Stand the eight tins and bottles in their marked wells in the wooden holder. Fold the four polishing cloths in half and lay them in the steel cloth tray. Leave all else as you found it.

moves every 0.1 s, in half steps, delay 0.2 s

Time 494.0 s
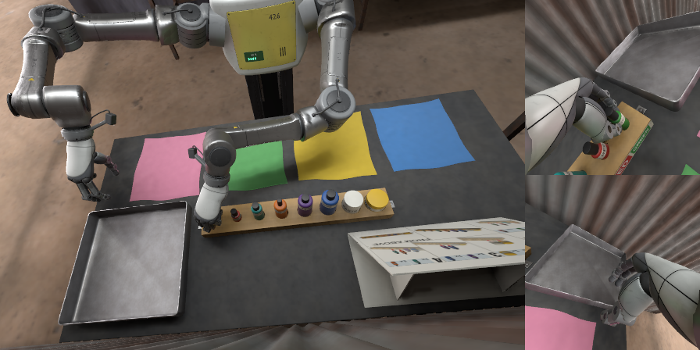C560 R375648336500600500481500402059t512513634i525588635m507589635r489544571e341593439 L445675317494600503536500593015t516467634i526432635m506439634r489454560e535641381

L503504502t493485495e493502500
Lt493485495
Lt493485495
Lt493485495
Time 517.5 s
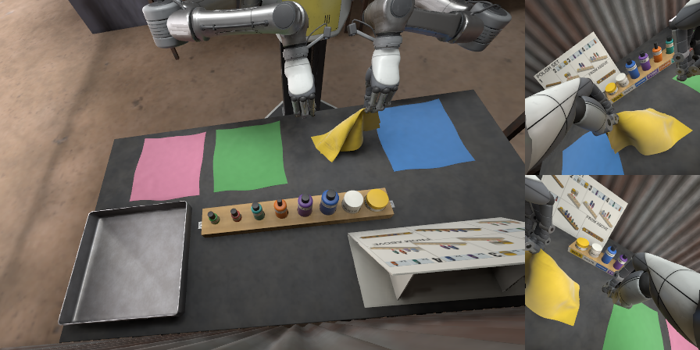C560 R518646385509600499500499400000t520557629i529559637m506556634r488555631e427593426 L561646385491600498499502600000t519447630i518435635m505441632r489442631e645629436

Lt503475485
Rt499494501i500502500 Lt503475485
Lt503475485
Rt500498500 Lt503475485
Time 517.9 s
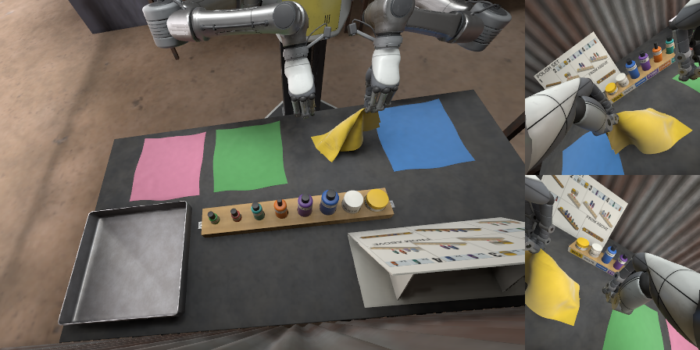C560 R518646385509600499500499400000t519548629i528556636m507557635r488555631e427593426 L561645385491600498499502600000t519447630i518435635m505441632r489442631e645629436

Rt498487501i501504501m500497500 Lt503475485
Rt498489501 Lt503475485
Rt498490502i501503501 Lt503475485
Rt499495502i500502501 Lt503475485
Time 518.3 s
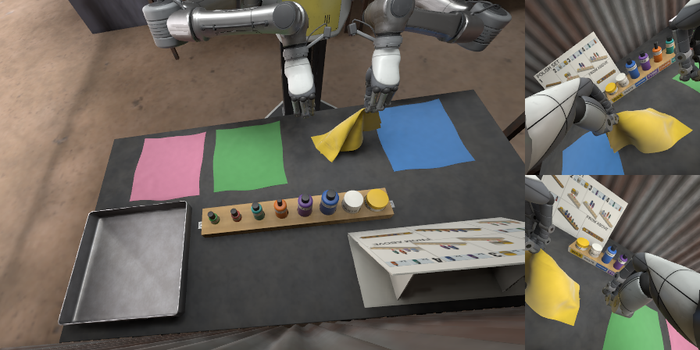C560 R518646385509600499500499400000t517540630i527555636m507556635r488555631e427593426 L561646385491600498499502600000t519447630i518435635m505441632r489442631e645629436

Ri500501500 Lt503475485
Rt500500502i499499500 Lt503475485
Rt501505499i498494498m500498499 Lt503475485
Rt504520493i496486494m499494497 Lt503475485
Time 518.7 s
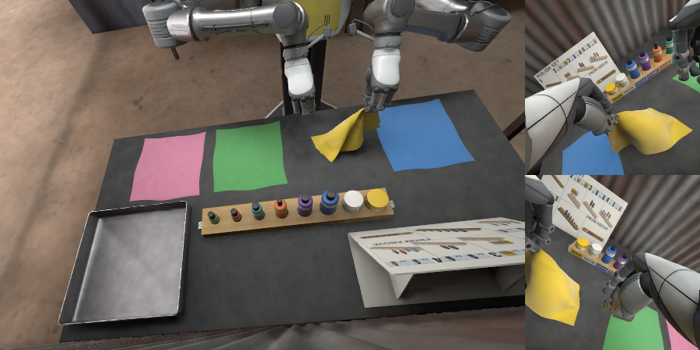C560 R518646385509600499500499400007t516533632i527557636m507555635r488555631e427593426 L561646385491600498499502600000t519447630i518435635m505441632r489442631e645629436

Rt507533485i494480490m499490495 Lt503475485
Rt506529486i495484491m499491495 Lt503475485
Rt503517493i496489495m500496498 Lt503475485
Rt502508497i499491496m500499500 Lt503475485
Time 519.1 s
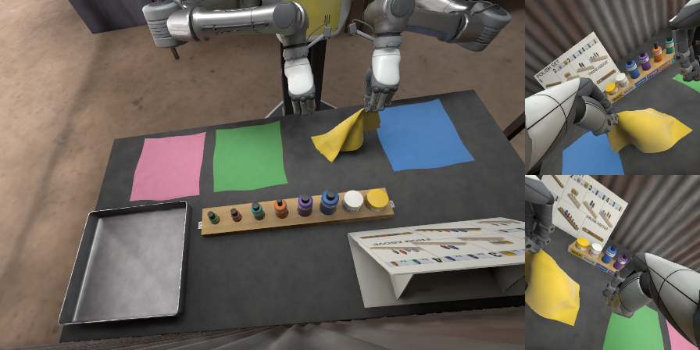C560 R518646385509600499500499400000t518545629i525551634m506549632r488555631e427593426 L561646385491600498499502600000t519447630i518435635m505441632r489442631e645629436

R502498501t501506497i499493497m500501500r500501500 L502500501t503475485
R502500501t500501500i498499499m500505501r500503500 L503500500t503475485
R503504500t499493503i500510502m500510502r500507500 L508504499t503475485
R505508496t498490503i501514503m500511502r500508500 L513508495t503475485
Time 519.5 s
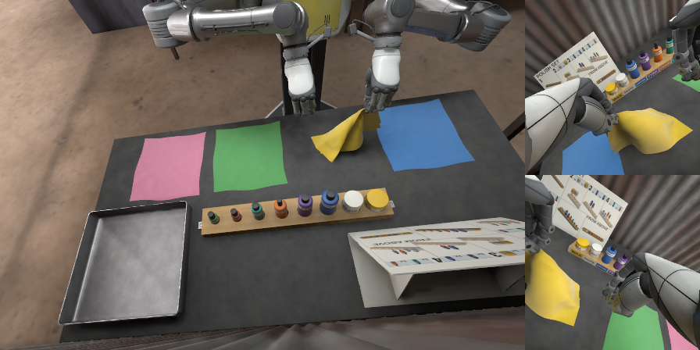C560 R518646385509600499500499400000t518545629i527552635m506550633r488555631e427593426 L561646385491600498499502600000t519447630i518435635m505441632r489442631e645629436

R507508493500498500500t498490503m500510502r500507500 L519512494t503475485
R507510493t499493502i499507501m500507501r500505500 L523514492t503475485
R507512493i499503499m500505500r500503500 L524514490t503475485
R510512492498498499500t499497501i499503499m500504500r500503500 L524516490t503475485
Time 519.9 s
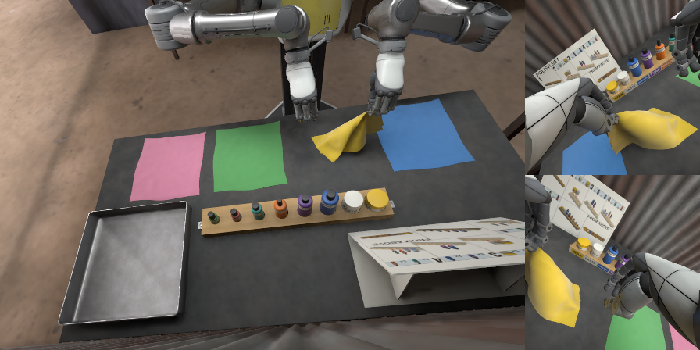C560 R520648383509600499501499400012t516536632i527565637m506563635r488564631e428594425 L564648383491600498499502600000t519447630i518435635m505441632r489442631e647630437

R510512492m500503500r500503500 L522518489t503475485
R507512493t500498500i499503499m500504500r500504500 L522518486t503475485
R507514493500498500500t500498500i499503499m500504500r500504500 L519516484500498500500t503475485
R507514493t499497500i499504499m500504500r500504500 L516518484t503475485
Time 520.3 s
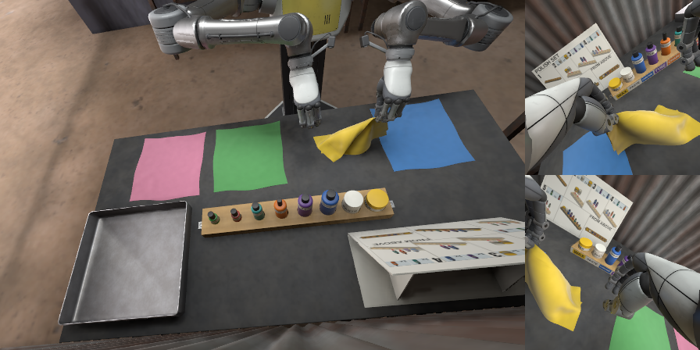C560 R522651381509600499502498400020t516532634i526569636m506568635r488568631e430596424 L569652381491600499499501600000t519447630i518435635m505441632r489442631e651632441

R507512493 L514520483497496500500t503475485e505508506
R509512491500498500500t499497500i500503500m500503500r500504500 L514518483t503475485
R509512491t499497500i500503500m500503500 L517518483t503475485
R507512493498498499500t499496500i500504500m500504500r500504500 L515520481500498500500t503475485
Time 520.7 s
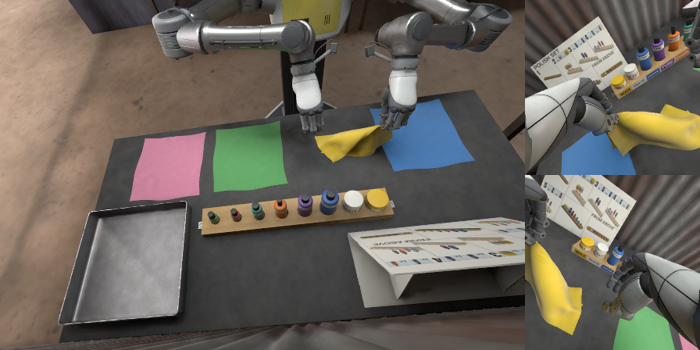C560 R523654379509600499503499400027t515529634i525573635m506572635r488573631e432598422 L573657376491600498497502600000t519447630i518435635m505441632r489442631e652634442

R507512493m500503500 L515520481500496500500t503475485
R509512491t499496500i500504500m500504500r500504500 L514518483t503475485
R509512491500498500500 L514518483500498500500t503475485
R507512493t499496500i500504500m500504500r500504500 L514520483500498500500t503475485
